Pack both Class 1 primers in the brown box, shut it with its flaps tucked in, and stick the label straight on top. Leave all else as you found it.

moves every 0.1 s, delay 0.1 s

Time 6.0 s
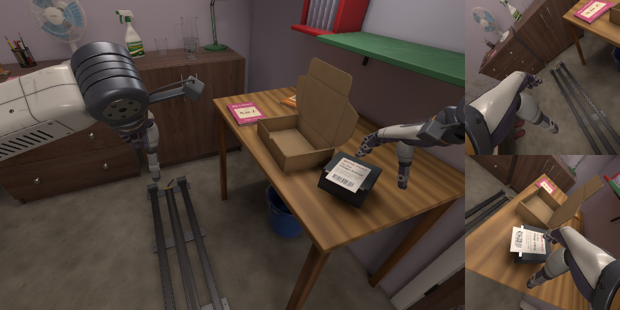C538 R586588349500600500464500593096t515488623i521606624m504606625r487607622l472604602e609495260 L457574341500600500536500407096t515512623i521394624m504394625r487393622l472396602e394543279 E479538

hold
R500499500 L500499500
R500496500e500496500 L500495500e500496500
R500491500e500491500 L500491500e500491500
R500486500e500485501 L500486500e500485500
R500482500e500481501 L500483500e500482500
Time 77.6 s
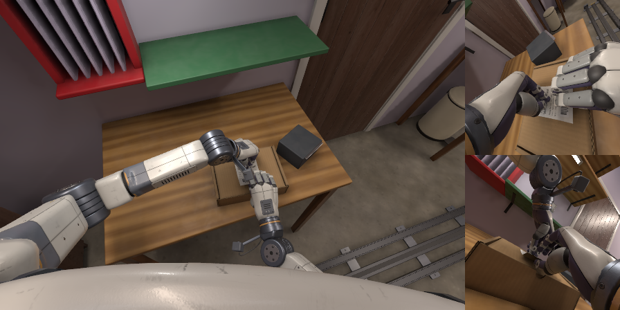C557 R514660331480550584492413549016t515531625i521561625m504561625r488562621l473564609e581630223 L511663345500600500426501433000t512457622i523452625m503448625r487449622l473447609e419613291 E503557

Rt500502499
hold
hold
hold
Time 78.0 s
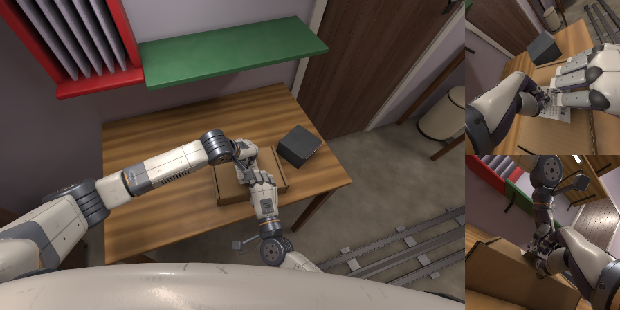C557 R513660331480550584492413549014t515532624i521561625m504561625r488562621l473564609e580630223 L511663345501600501426501433000t512457622i523452625m503448625r487449622l473447609e419613291 E503557

hold
R500500500 L500503501m500501500
L500505501
L499505500
L499505499i500497501m500499501
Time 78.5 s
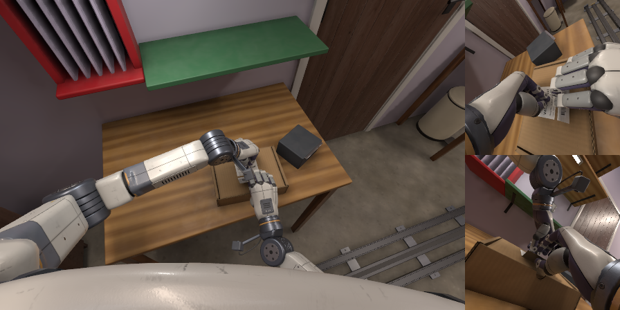C557 R513660331480550584492413549014t515532624i521561625m504561625r488562621l473564609e580630223 L511663345501600501426501433000t512457622i523452625m503450624r487449622l473447609e419613291 E503557

hold
hold
R500500499t500500501
R501500498
R501499496
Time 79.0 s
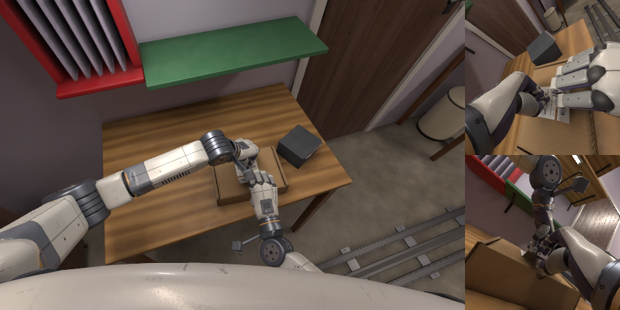C557 R514660330480550584492413549014t515532625i521561625m504561625r488562621l473564609e581630223 L511663345501600501426501433000t512457622i523452625m503450624r487449622l473447609e419613291 E503557

R501499496
R500499495
R501500495500500499500
R501500495
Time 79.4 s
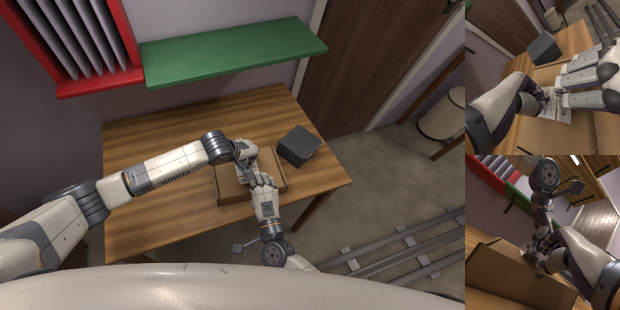C557 R514660328480550584492413549014t515532625i521561625m504561625r488562621l473564609e581630221 L511663345501600501426501433000t512457622i523451625m503450624r487449622l473447609e419613291 E503557

R501499496
R500499497
hold
hold
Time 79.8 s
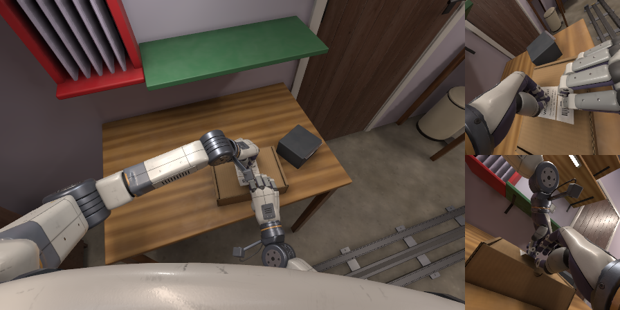C557 R514659327480550584491413549014t515532625i521561625m504561625r488562621l473564609e582629220 L511663345501600501426501433000t512457622i523451625m503450624r487449622l473447609e419613291 E503557

Lt501500499
hold
R501500500
R501500498 Li500499501
R501500496 Lt500499500
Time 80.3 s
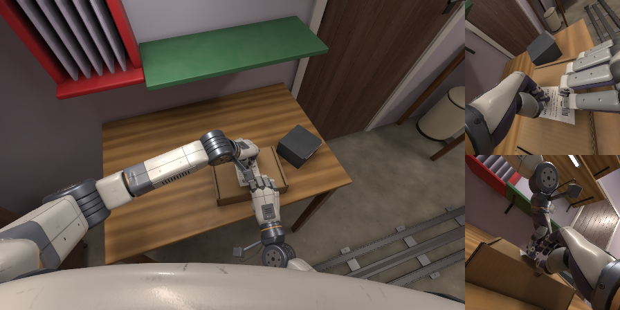C557 R514659327480550584492413549014t515532625i521561625m504561625r488562621l473564609e582629220 L511663345501600501426501433000t512458622i523451625m503450624r487449622l473447609e419613291 E503557

R501500495
R501500495
R501499495
R501499495
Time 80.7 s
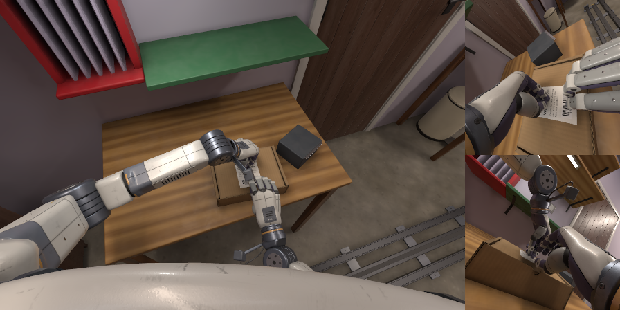C557 R515659324480550584491413549014t515532625i521561625m504561625r488562621l473564609e583629218 L511663345501600501426502433000t512458622i523451625m503450625r487449622l473447609e419613291 E503557

hold
Li500501500
hold
Li499501500
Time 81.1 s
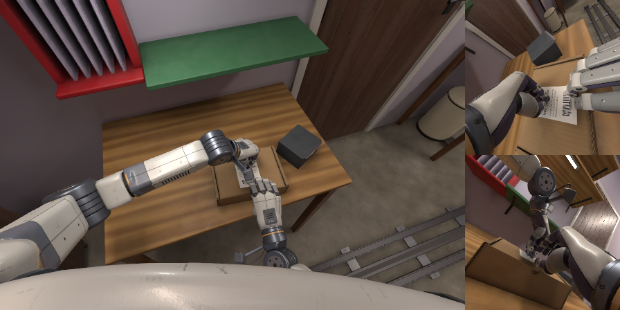C557 R515659323480550584491413549014t515532625i521561625m504561625r488562621l473564609e583628217 L511663345501600501426502433000t512458622i523451625m503450625r487449622l473447609e419613291 E503557

Lt500498500
R506497497t500489500i500511500m500511500r500510500l500510500 L499505496
R516491491t500477500i500523500m500521501r499523500l499520501 L499505491499500501500
R532486489t500471500i500525501m500527501r500523501l499528498 L500506485
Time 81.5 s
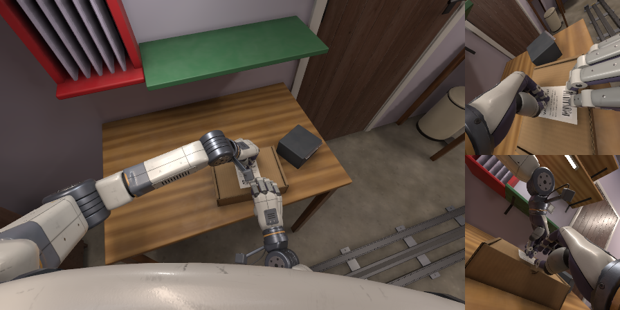C557 R518657322480550584492413549033t515523625i521571626m504571625r488571622l472573610e586627215 L511663344501600501426501433000t512457622i522451625m503449625r487449622l473447609e419613291 E503557

R547483493499498499500t500478499i500521499 L502506480
R557483499498497498500i500511499m500512499r500512500l501510498e554470498 L503506477
R561483503498496498500l501503499e557464503 L504505477
R555485504499496498500l501501500e549464505 L504505478
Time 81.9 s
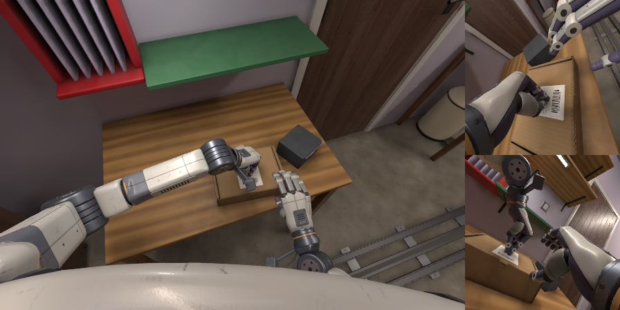C557 R539650320478552583488415551075t515502624i521592625m504592625r488591622l472593608e606615213 L512664337500600501426501433000t512457622i522451625m503449625r487449622l473447609e418616287 E503557

R541488503499497499500l500501500e535471504 L504505478
R525493501e521481503 L503503479
R510497501500500499500 L502498482
L501491488m501500500
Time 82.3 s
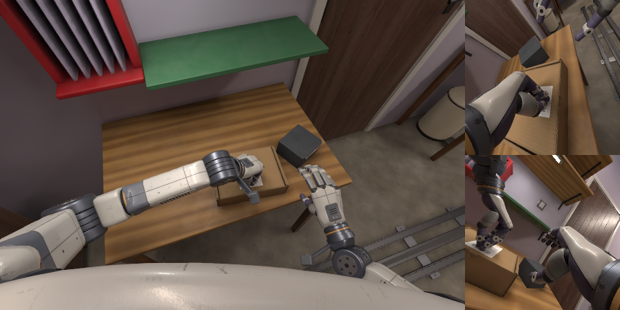C557 R551647321476553581485415551076t515501624i521592625m504592625r487593622l473594608e616607215 L514664329500600500426500433000t512457622i522451625m503448625r487449622l473447609e417618284 E503557

L501482495
R500500500 L501482498m501501499
L500490499
Lt500498500
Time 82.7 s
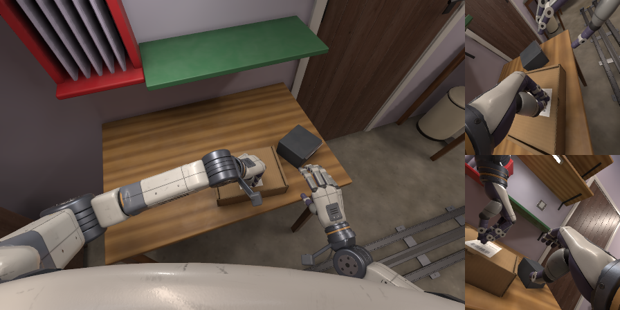C557 R551647321477553582485415551076t515501624i521592625m504592625r487593622l473593608e616607214 L514658327500600500426500433000t512457622i522451625m504448625r487449622l473447609e417617285 E503557

L500500500m500502500
Li499502500
hold
hold
R500501499 L500499500
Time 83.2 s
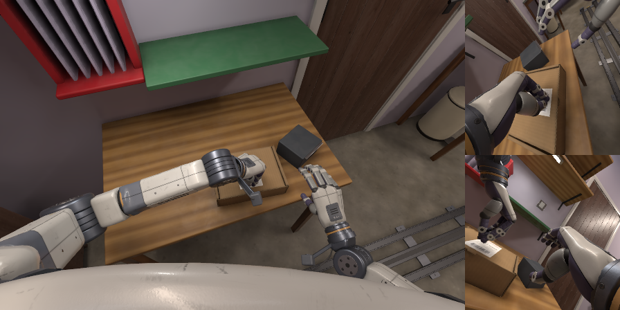C557 R551647321477553582485415551076t515501624i521592625m504592625r487593622l473593608e616607214 L514658327500600500426500433000t512457623i521450625m504448626r487449622l473447609e417617285 E503557

hold
hold
hold
Rt500490500i500510500m500511500r500510500l500508496 L491495499503498498500t500503501i500497501m500497500r499495501l498496501
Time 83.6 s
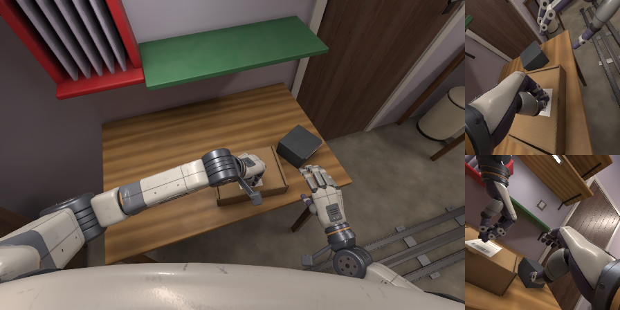C557 R551647321477553582485415551076t515501624i521592625m504592625r487593622l473593608e616607214 L514657327500600500426500433000t512457623i521450625m504448626r487449622l473447609e417617285 E503557

Rt500487499i500511500m500514500r500513500 L479490499506496495500t500525504i501477504m499476504r499480504l496477503
L466485497510493492500t498544502i501459503m499456502r498457503l496460499
Ri500505499r500506499l499506497 L457481497512491489500t501549499i500451498m500455499r501456500l501457493
Rl499506497 L453478496513490488500t502536496r502468497l502475493
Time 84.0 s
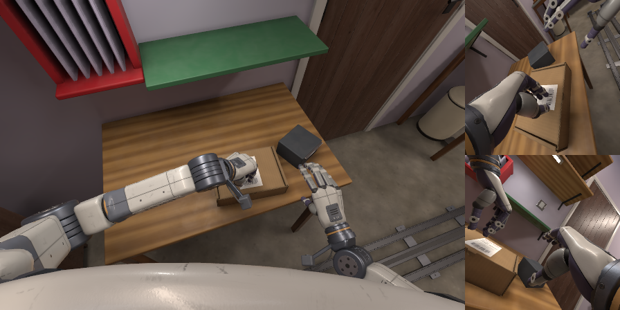C557 R551647321477553582485415551096t515489623i521603625m504606625r487605622l473599605e616607214 L505653326508599510431513428053t511487627i523421629m503417630r486419626l468418611e403616274 E503557

L451476496514490488500i499482495m501484496l503489495e449483456
L452476496513491489500r500491497l502493496e453479456
L456477497512492490500t501501500e460478457
L466482498510494492500t501500500l500495497
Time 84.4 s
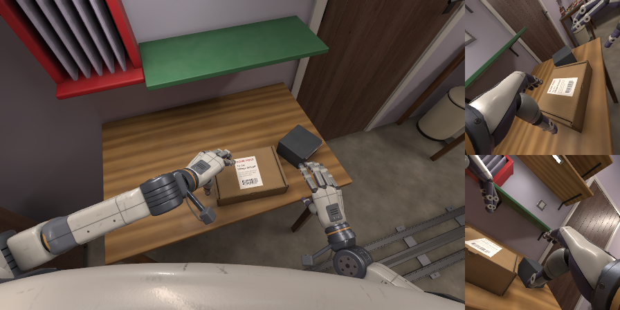C557 R551647321477553582485415551096t515488623i521606624m504606625r487607621l472604602e616607214 L486643326521593530445537425096t513513623i521398625m504394625r488395622l472399604e384608257 E503557

L476488499507496495500r500499500
R501500500 L487494500503498497500t501499500
L496498501501499499500
hold
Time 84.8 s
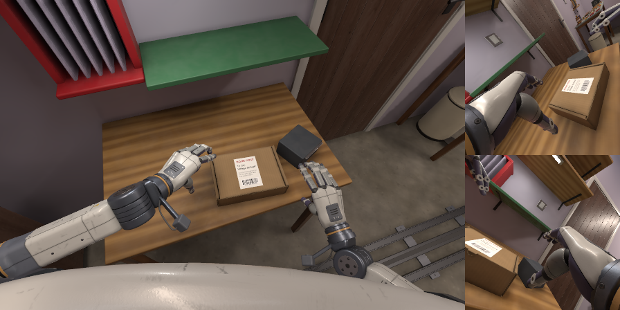C557 R551647321477553582485415551096t515488623i521606624m504606625r487607621l472604602e616607214 L477638326526588539452547426096t514513623i521399626m504394625r487393622l473398604e379605250 E503557

hold
hold
hold
hold
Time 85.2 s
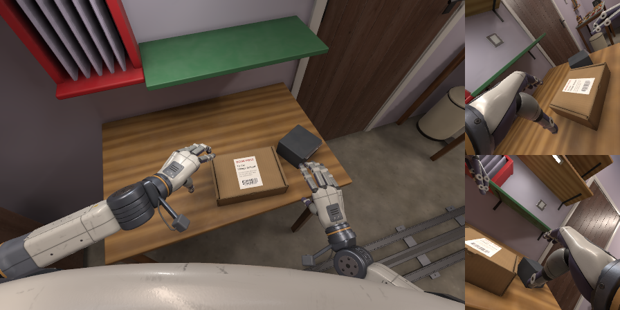C557 R551647321477553582485415551096t515488623i521606624m504606625r487607621l472604602e616607214 L477638326525588539452547426096t515512623i521399626m504394625r487393622l473398604e380605250 E503557

hold
hold
hold
hold
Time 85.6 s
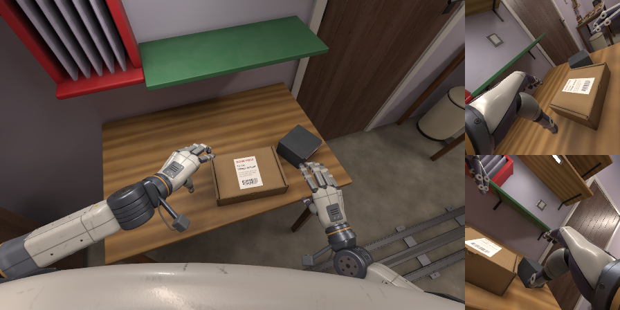C557 R551647321477553582485415551096t515488623i521606624m504606625r487607621l472604602e616607214 L477638326525588539452547426096t515512623i521399626m504394625r487393622l473398603e380605250 E503557

hold
hold
hold
hold
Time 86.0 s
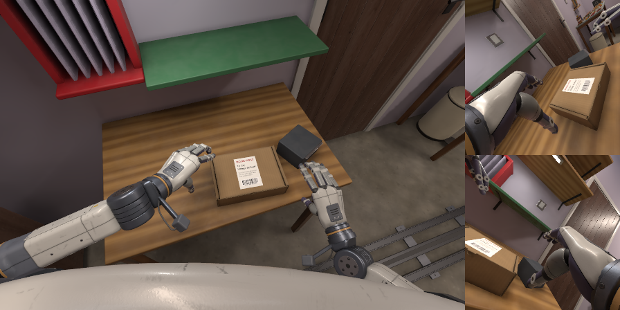C557 R551647321477553582485415551096t515488623i521606624m504606625r487607621l472604602e616607214 L477638326525588539452547426096t515512623i521399626m504394625r487393622l473398603e380605250 E503557

done
